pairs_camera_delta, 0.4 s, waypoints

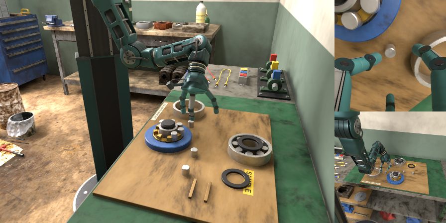R 99 8 937, 1 89 46, 30 -44 85, 93, tips 0 -25 153, 44 25 159, -76 44 151. Base. Camera 502, -1 -89 -46

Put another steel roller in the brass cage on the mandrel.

position x=-1 y=+4 z=+2 grip=+4 thumb thumb_x=+0 thumb_y=+0 thumb_z=+0 index index_x=-16 index_y=-9 index_z=-2 middle middle_x=-21 middle_y=+12 middle_z=-14 | base forward=+0 left=+0 turn_left=+0.0
